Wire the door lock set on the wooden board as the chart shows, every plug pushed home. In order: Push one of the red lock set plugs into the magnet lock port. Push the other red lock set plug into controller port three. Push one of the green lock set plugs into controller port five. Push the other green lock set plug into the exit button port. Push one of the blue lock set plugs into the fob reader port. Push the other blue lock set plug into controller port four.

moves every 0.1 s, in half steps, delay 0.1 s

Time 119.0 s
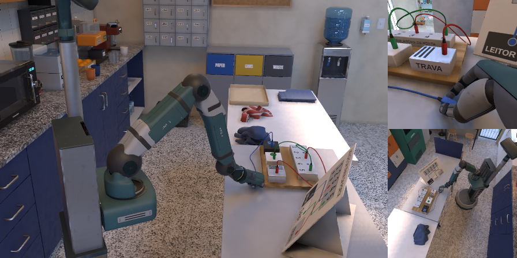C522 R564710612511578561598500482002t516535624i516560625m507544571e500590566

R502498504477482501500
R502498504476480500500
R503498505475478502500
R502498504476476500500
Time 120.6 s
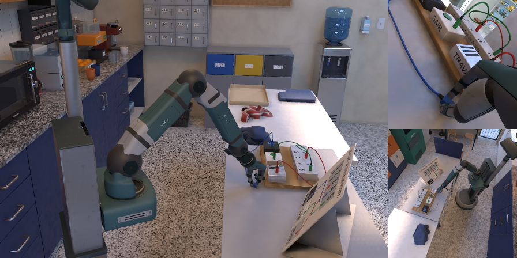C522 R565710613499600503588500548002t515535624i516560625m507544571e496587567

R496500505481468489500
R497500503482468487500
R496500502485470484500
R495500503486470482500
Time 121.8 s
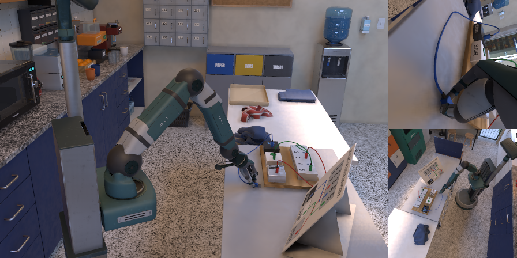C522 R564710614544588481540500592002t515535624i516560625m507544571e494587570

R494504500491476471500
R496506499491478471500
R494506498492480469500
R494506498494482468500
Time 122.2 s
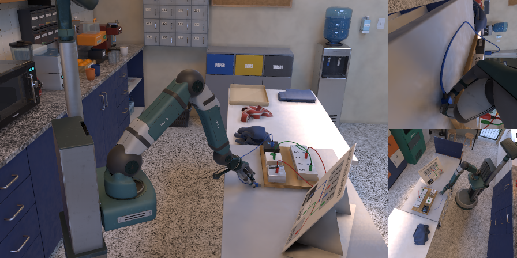C522 R563710614564575484524500597002t515535624i516560625m507544571e495588571

R496506499494484468500
R497506497494488473500
R498504499497492479500
R498502499499496489500
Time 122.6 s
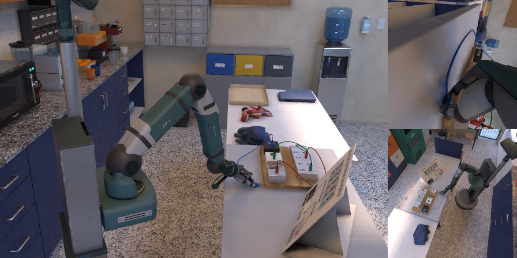C522 R563711614580559490512501599002t515535624i516560625m507544571e497592574

hold
hold
Rt500504499i501495499
Rt500508498i501491498m500500498
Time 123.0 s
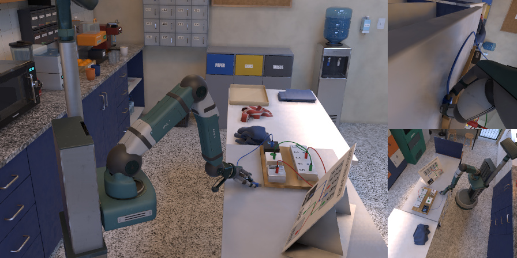C522 R563711614583555491511500599002t515535624i516560625m507544571e498594574

R500492500t501513496i502487496m500500497
R500482500i502487495m500500497
R503470500503502503500t501513496m500500497
R504462501508506507500i502488496m500500497
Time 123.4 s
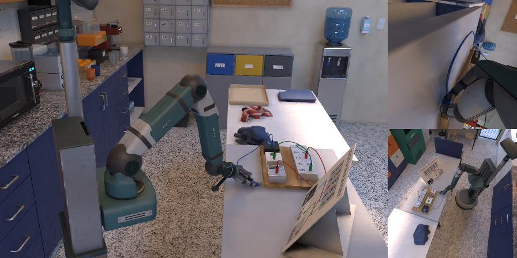C522 R563709614583555491511501599001t515535624i516558625m507544568e497592574

R509448502514510512500m500500497
R510432504517514517500
R513418503520516520500m500501498
R513414503523518520500
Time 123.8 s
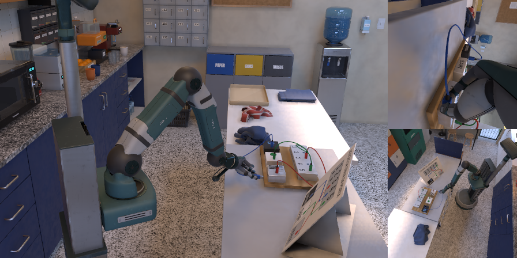C522 R564699614577562490518493598001t515535624i516558625m507544565e492584569

R517414505524520521500
R522420506524520524500
R527430508523522523500
R530442511524522521500
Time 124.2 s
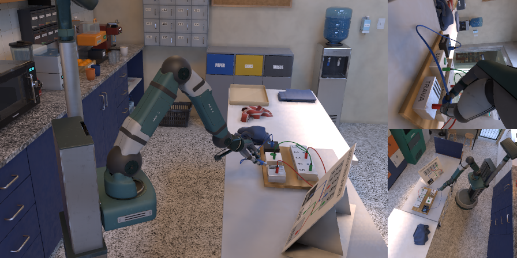C522 R567682615565575492533481592002t515535624i516558625m507545564e483574562

R536452513524522521500
R541458514523522520500
R545468515523522520500
R549476517524522518500
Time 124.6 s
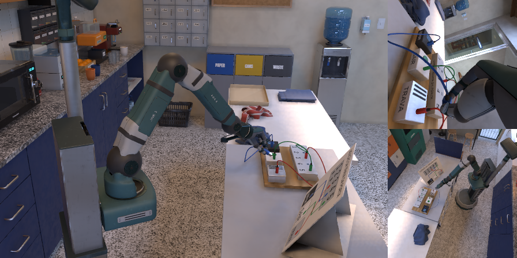C522 R574671618552585497551473582001t515535624i516558625m507545564e481572559

R554482518524522518500
R555488519524524518500
R559494520524524518500
R561498521524524518500t503516495i502485495m500500499
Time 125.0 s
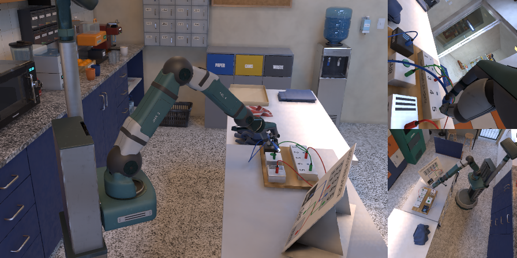C522 R585667622539592504567468567001t515535624i516558625m507545564e486576561

R561500521524522518500t503514495i502486495
R559498520524524518500t503517494i503484494
R561498521524524518500t503520493i503481492
R561500521524524515500t504522491i504479490
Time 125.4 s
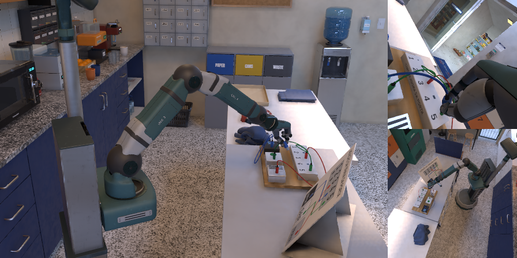C522 R597667627527595515582469548001t515536624i516558625m507545563e494583564

R561502521524524515500t504525490i505476489
R559502520524524515500t504528488i505474488
R559504520525524517500
R558508519524524515500i505475488
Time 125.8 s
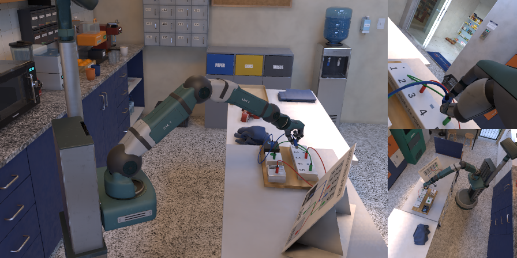C522 R609668632518594527592474528000t515536624i516557625m507545563e502593567

R556512518522524517500
R552518516521522516500
R542526513521520513500
R535530509518518510500
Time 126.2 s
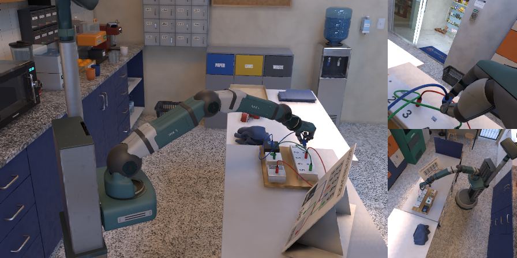C522 R619669636513592538598482510000t515536624i516557625m507545563e510608570

R524536505515514508500t504525489i504477489
R517542505510510506500t504517494i503484494m500500499
R510544504509508505500t503513496i501489496
R507544501507508504500
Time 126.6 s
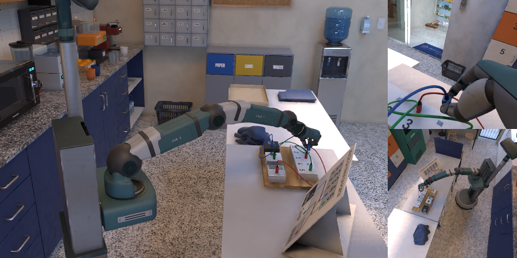C522 R626677639511587547599490496000t515536624i518558625m507545563e515620572

R506544500507508504500t501514495i501487495
R503542500505506504500
R503526500503504503500
hold
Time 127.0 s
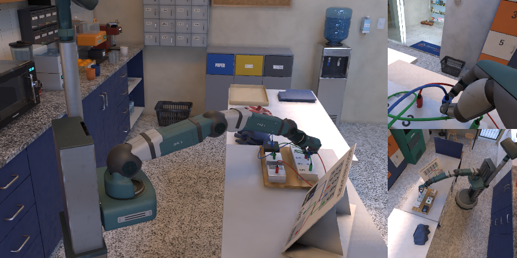C522 R627686639510585551599494491001t515535624i516558625m507545562e516626572

hold
hold
R498502499504502498500
R498504499510506498500
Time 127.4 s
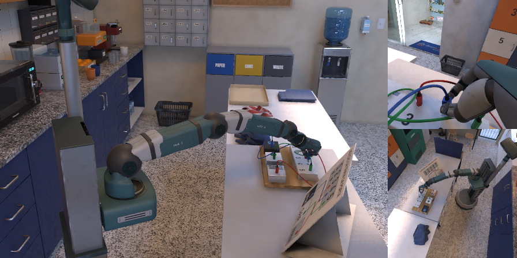C522 R627688639511585552599494490001t514535624i516558625m507545562e516627572

R497504497513508498500
R497508497513508501500
R498508496510508501500
R500508497507504498500
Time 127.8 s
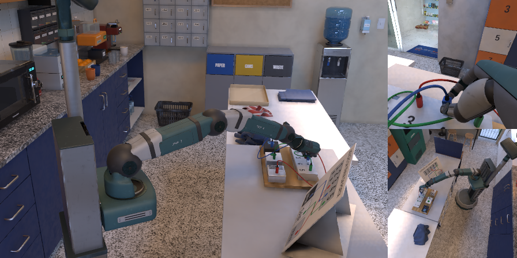C522 R627689639514580558598494484001t514535624i516558625m507545562e516624572

R500504500504502498500
hold
hold
hold
R501504498
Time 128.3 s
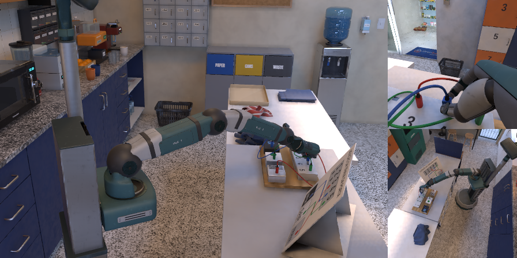C522 R627689639516579560598494482001t514535624i516558625m507545562e516623572

R501508498
R501512498
R500510500
hold
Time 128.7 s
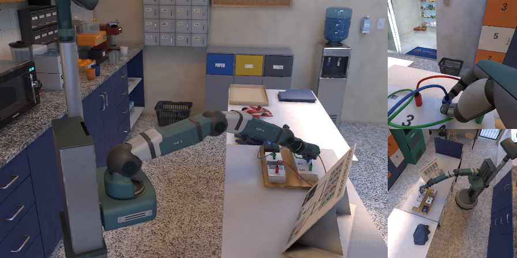C522 R627691639516579560598494482001t514535624i516558625m507545562e516624572

R498504499499500502500
hold
R500502500t503517494i503484494m500500501
Rt503520493i503482493
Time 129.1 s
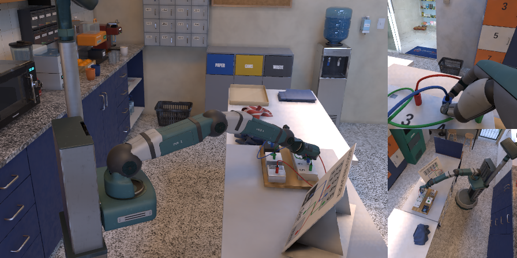C522 R627691639516579559598494482001t514535624i516558625m507545562e516625572

Rt504525490i505476490
R497506500t505532485i506470485
R496510499t506535483i507467482
R497512500500500500500t506535482
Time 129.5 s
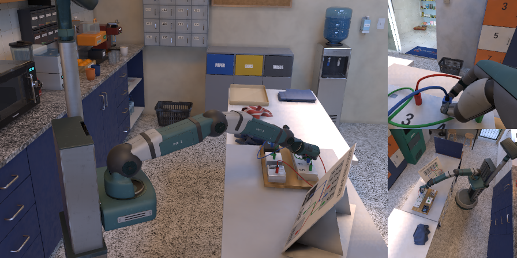C522 R627692639516579560598494482000t514536624i516557625m507545563e516625572

R497514500
R499516502
R499518502
R497518500
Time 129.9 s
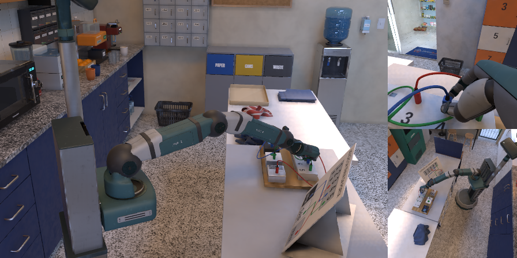C522 R627693639516578560598494482000t514537624i516557625m507545563e516625572

R497522500
R499524502
R499528502
R499530502
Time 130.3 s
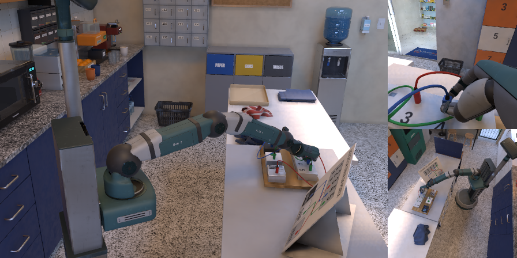C522 R627693639517578560598493482000t515537624i516558625m507545563e516626572

R497530500
R496530502
hold
hold
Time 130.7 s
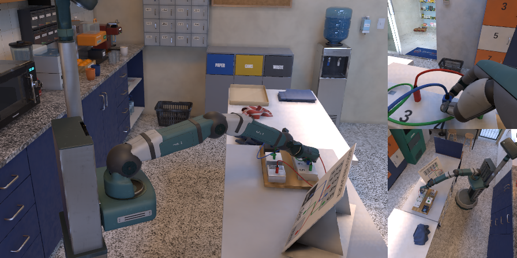C522 R627694639517578560598493482000t516537624i516558625m507545563e516626572

R497512500
R500502500
R500500500
Rt504533484
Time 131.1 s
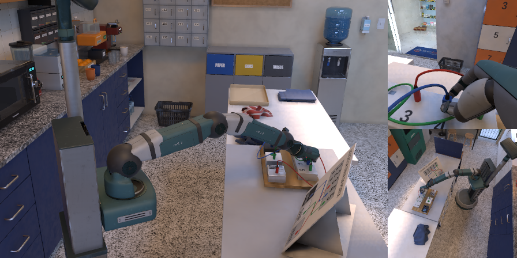C522 R627694639516579560598494482000t515537624i516558625m507545563e516626572

Rt503523490i504475488m499500502
R497502500t501503498i501495497m499500504
Rt500488501i499510500m500499508
Rt500486501i498512500m500499506
Rt500485501i498512500
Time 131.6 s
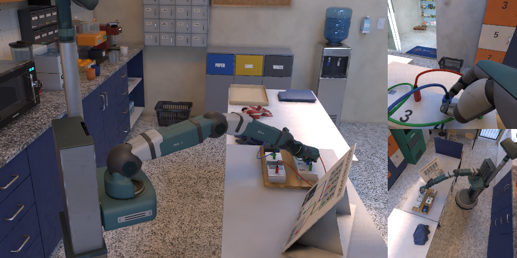C522 R627694639516579559598494482003t515535624i517561625m506544567e516626572

Rt500494500i499505500m500500502
Rm500500502
Rt500501500i500499500m500500502
Rm500500502
Ri500499500m500500502
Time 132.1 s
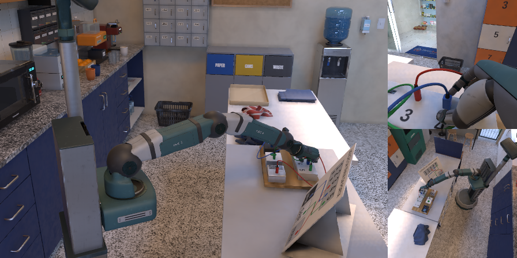C522 R627694639515579559598494482019t515524624i515571625m506544573e516626572

hold
Ri500499500
R500498497t500501500
R496484489501502498500t500506499i500495499
R496464480t500501500i500499500
R493448475500502500500t500508499i501493499m500500499
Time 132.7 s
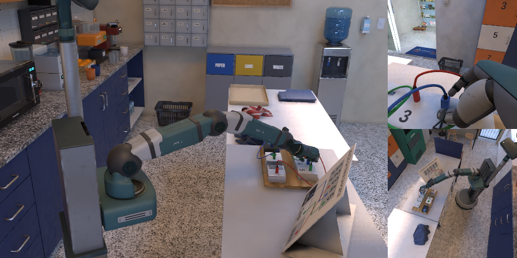C522 R626692637516578560598494481015t515526624i515568625m506544574e516624572

R493438475499502502500t500498500i500500501m500500501
R491422476497500500500
R490408481494496498500m500500501
R485406490488490492500
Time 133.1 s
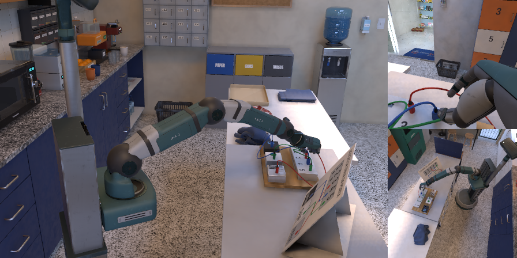C522 R625678632517579559598493480015t515526624i515567626m507543575e513612569

R482416500481484489500
R479434506476478487500
R481454507475478486500
R481470507475478486500
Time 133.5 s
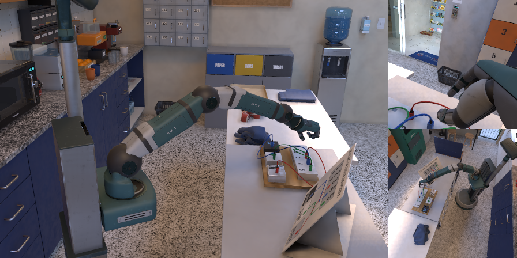C522 R621662632517585549598483494016t515525624i515568626m507543575e508601566

R478476507475478486500
R478480507478478486500
R481482507478480486500
R483486507481482489500
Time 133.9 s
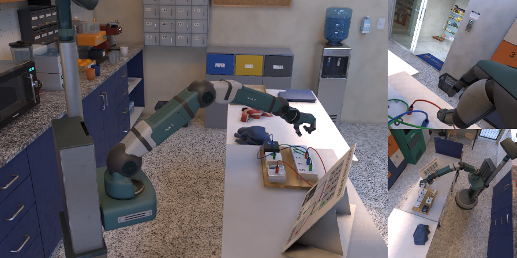C522 R617657632520591537595473514016t515525624i515568626m507543575e505596566

R488490505485488492500
R492494503493494496500
hold
R500500500
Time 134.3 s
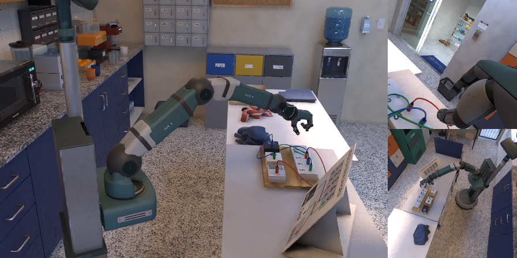C522 R615656633522593531593470523016t515525624i515568626m507543575e503593566

R500500500500500500500
hold
hold
hold
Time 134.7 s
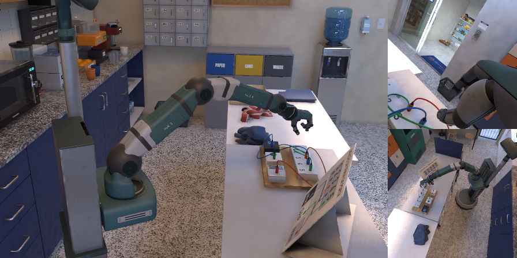C522 R615656633522593531593470524016t515525624i515568626m507543575e503593566

hold
hold
hold
hold
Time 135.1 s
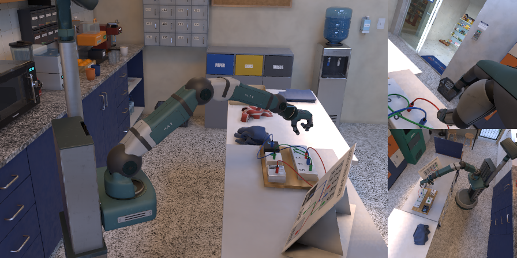C522 R615656633522593531593470524016t515525624i515568626m507543575e503593566

done
